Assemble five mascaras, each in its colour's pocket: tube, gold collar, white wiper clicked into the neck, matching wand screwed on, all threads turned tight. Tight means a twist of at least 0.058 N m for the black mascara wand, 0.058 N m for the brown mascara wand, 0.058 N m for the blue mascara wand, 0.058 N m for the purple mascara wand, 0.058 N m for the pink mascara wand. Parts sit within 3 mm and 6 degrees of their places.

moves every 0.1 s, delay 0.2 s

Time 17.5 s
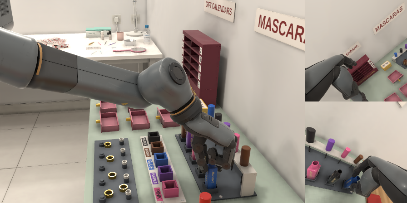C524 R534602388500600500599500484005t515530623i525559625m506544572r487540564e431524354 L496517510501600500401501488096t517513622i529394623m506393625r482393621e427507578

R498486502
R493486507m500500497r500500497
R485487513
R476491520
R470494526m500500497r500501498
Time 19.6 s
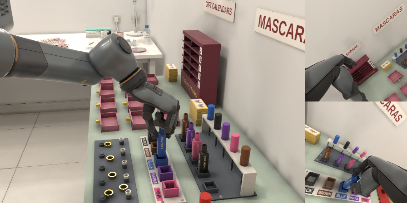C524 R508596412501600500599499483006t516530623i525559625m506545563r486543556e424523350 L496517510501600500401501488096t517513622i529394623m506393625r482393621e427507578

R500509500
R499506500
R500504500
hold
hold
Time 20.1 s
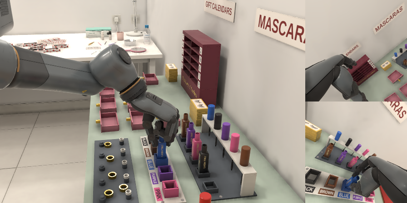C524 R507601412501600500599499483006t516530623i525559625m506545563r486543556e424526351 L496517510501600500401501488096t517513622i529394623m506393625r482393621e427507578

hold
Rt502507498i499492497
Rt501502499i500497499
R500500500t500499500i500501500
Rt500499500i500502500
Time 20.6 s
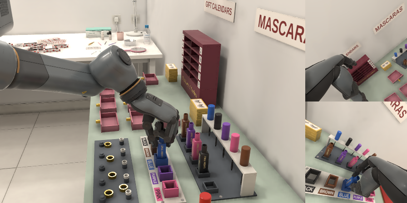C524 R508601412501600500599498483007t516529623i525559625m506545563r486543556e424526351 L496517510501600500401501488096t517513622i529394623m506393625r482393621e427507578

Rt500499500i500502500
Rt500498500i500502500
Rt501494500i501507500m500500502r500499502
Rt501493500i501508500m500499505r500499505
Rt501496501m500498507r500497506
Rt500500501m500499507r500498506
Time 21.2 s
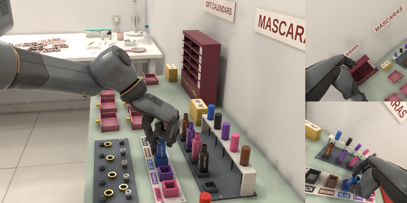C524 R508601412501600500599498483016t517523623i525567625m506545566r487542558e424526351 L496517510501600500401501488096t517513622i529394623m506393625r482393621e427507578

Rm500500506r500499505
Rt500501500r500500504
R500497500
R500486500m500500501
R501473500
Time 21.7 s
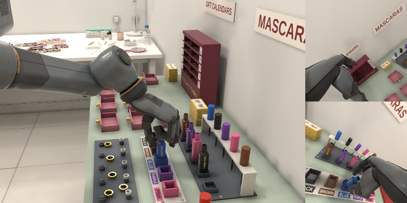C524 R508601412501600500599499483017t517523624i526570625m506544574r487540566e424526351 L496517510501600500401501488096t517513622i529394623m506393625r482393621e427507578

R502462501500500501500m500500501
R505455501
R508453502
R512453502e507477501
R519456503
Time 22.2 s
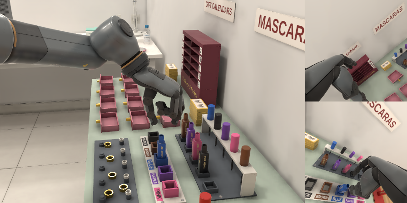C524 R510581413501600500599499483017t517523624i526570625m506544575r487540566e424516349 L496517510501600500401501488096t517513622i529394623m506393625r482393621e427507578

R525463503
R531486505
R535509505
R527530504500500501500
R518542502
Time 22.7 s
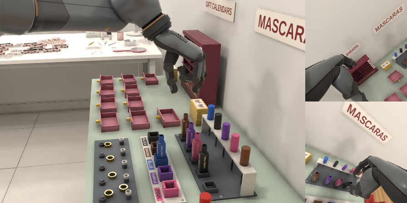C524 R524568415500600500599500483017t517523624i526570625m506544575r487540566e433515354 L496517510501600500401501488096t517513622i529394623m506393625r482393621e427507578

R509546501
R504544501
R501536500e501514505
R500525500
R500513500500499500500
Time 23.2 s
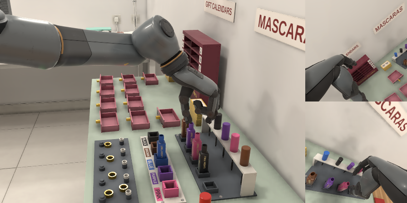C524 R529590416499600500599501484017t517523624i526570625m506544575r487540566e437526359 L496517510501600500401501488096t517513622i529394623m506393625r482393621e427507578

hold
hold
hold
R499510500
R499519501
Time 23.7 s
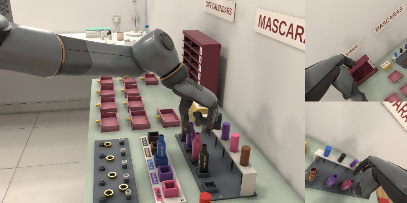C524 R529593416499600500599501484017t517523624i526570625m506544575r487540566e437527360 L496517510501600500401501488096t517513622i529394623m506393625r482393621e427507578

R500520501
R500515500
R500509499
hold
hold
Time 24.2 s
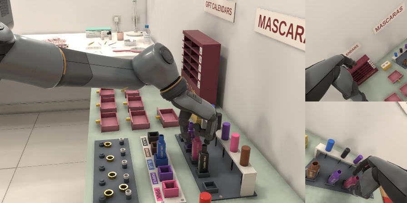C524 R529602416499600500599501484017t517523624i526570625m506544575r487540566e437531361 L496517510501600500401501488096t517513622i529394623m506393625r482393621e427507578

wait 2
Rt500503500i500497500
Rt500505500i500495500
Rt500505500i500495500
Rt500505500i500494500
Rt500504500i500494500
Rt500504500i500494500
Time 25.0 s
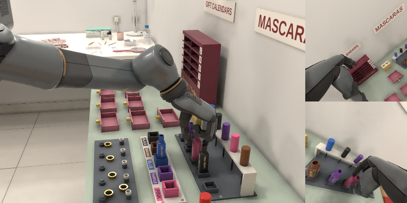C524 R529602416499600500599501484010t517527624i525565625m506544575r487540566e437531362 L496517510501600500401501488096t517513622i529394623m506393625r482393621e427507578

Rt500501500i500498500
Rt501504498i500495498m500500499
Rt501508498i499492497m500500497r500500498
Rt501511497i499490496r500500497
R499499501m500500497
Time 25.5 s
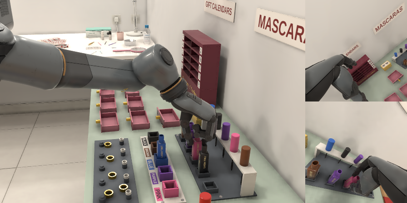C524 R529602416499600500599501484006t517530623i525561625m506544574r487540566e437531362 L496517510501600500401501488096t517513622i529394623m506393625r482393621e427507578

R499496501i499490496m500500497r500500497
R500493500t502511497i499490497m500500497r500500497
R500489500m500500497
R499487498t503511497m500500497r500500497
R495487491
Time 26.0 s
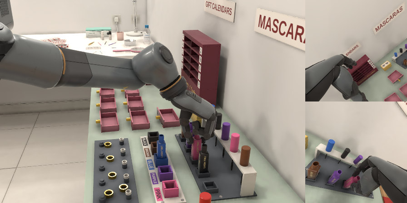C524 R529600416499600500599501485005t516531623i525560625m506544569r487540561e437530361 L496517510501600500401501488096t517513622i529394623m506393625r482393621e427507578

R491487483m500500497r500501497
R485490473
R480493466
R478497463m500501498r500501499e474476478
R479499463e475474481
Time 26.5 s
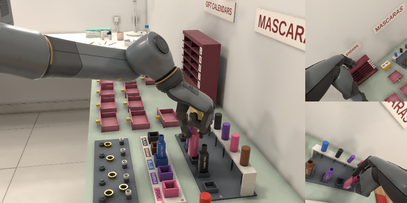C524 R524594407499600500599501484005t516531623i525560625m506544565r487541558e429523353 L496517510501600500401501488096t517513622i529394623m506393625r482393621e427507578

R480501465
R481502468
R485503475
R490504482
R495503490
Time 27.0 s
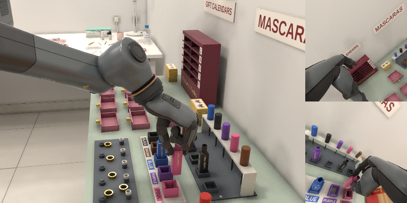C524 R513594388499600500599501484005t516531623i525560625m506545564r487542557e416511345 L496517510501600500401501488096t517513622i529394623m506393625r482393621e427507578

hold
hold
hold
R500500500500501499500
R501502500501501497500
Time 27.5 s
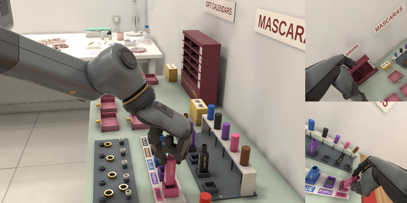C524 R511595384499600500599501484005t516531623i525560625m506545564r487542557e415510344 L496517510501600500401501488096t517513622i529394623m506393625r482393621e427507578

R501506501
R500510501500501499500
R500512500
R500512500500500500500
R500510500
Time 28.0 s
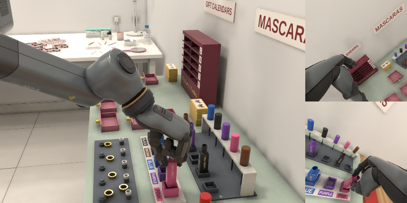C524 R512598385502600500598498482005t516531623i525560625m506545564r487542557e415513345 L496517510501600500401501488096t517513622i529394623m506393625r482393621e427507578

R500507499
hold
Rt503510498i499489496r500501499
hold
hold
